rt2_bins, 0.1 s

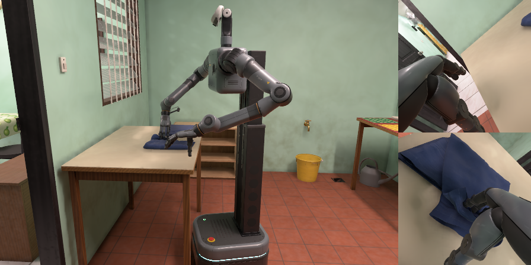R 379 -331 39, -4 -17 -98, 22 96 -18, 96, tips 17 -13 121, 29 107 123, 6 107 125, -18 107 121. L 349 267 104, 32 -10 -94, -90 30 -33, 96, tips 17 13 122, 29 -105 124, 6 -108 124, -18 -107 121. Base. Camera 461 1630 520, -15 -96 -23, -99 16 0

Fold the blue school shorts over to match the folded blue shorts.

0 127 126 128 128 128 128 0 128 128 128 128 128 128 128 128 128 128 128 128 128 128 128 128 128 128 0 128 128 128 128 128 128 128 128 128 128 128 128 128 128 128
